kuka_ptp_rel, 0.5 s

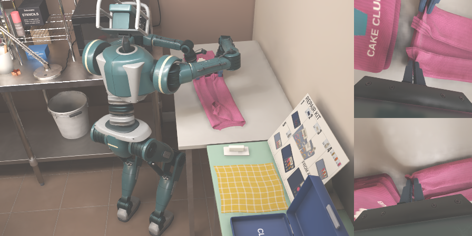R joints 92 43 -100 77 101 -84 83, 529 -263 844, -9 9 -99, -77 -63 2, 7. L joints 86 -6 -93 78 79 -74 33, 443 -158 845, 15 -20 -97, -78 -63 1, 4. Torso joints 312. Base. Camera -1215 -1012 1973, 68 41 -61, 49 -87 -5

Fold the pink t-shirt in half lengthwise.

R: PTP_REL {A1 2.46, A2 -0.69, A3 1.71, A4 0.17, A5 -0.29, A6 -1.48, A7 1.16}
R: GRIP(6.5)
L: PTP_REL {A1 2.37, A2 1.29, A3 2.72, A4 -0.29, A5 2.27, A6 -2.64, A7 -2.19}
L: GRIP(0.0)
